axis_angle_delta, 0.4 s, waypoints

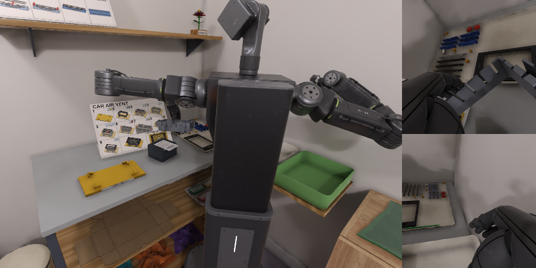R 324 -267 325, -11 51 -85, 98 18 -2, 81, tips 13 -10 103, 18 89 104, 3 90 105, -11 90 102, -24 88 86. L 366 318 189, -20 -8 -98, -98 5 19, 81, tips 13 20 98, 18 -98 99, 3 -99 99, -11 -99 97, -23 -92 83. Base. Camera -677 96 578, 91 7 -40, 9 -99 4

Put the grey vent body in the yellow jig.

right position: 0.0 0.0 0.0; thumb: 0.0 0.0 0.0; index: 0.0 0.0 0.0; ring: 0.0 0.0 0.0
left position: -6.5 7.9 -0.3; rotation: 0.15 -0.42 0.90 15.9; thumb: -0.1 -2.3 0.6; index: -0.1 1.6 0.5; middle: 0.0 0.7 0.2; ring: 0.0 0.5 0.2; little: 0.0 0.0 0.0
base: 0.0 0.0 0.0
